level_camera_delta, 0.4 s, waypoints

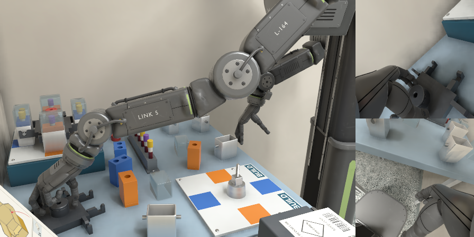R 272 490 1082, 38 90 -22, -92 39 0, 81, tips 13 -10 103, 18 89 104, 3 90 105, -11 90 102, -24 88 86. L -259 433 600, 0 100 0, 94 0 35, 52, tips 12 -7 105, 20 -72 106, 5 -71 105, -8 -34 56, -18 -33 51. Base. Camera 1287, 0 36 93, 100 0 0

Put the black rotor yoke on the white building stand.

R500500500500500501500t500500500 L500500500500501500488t500494500i500506500m500507500r500500500l500500499 B500500500
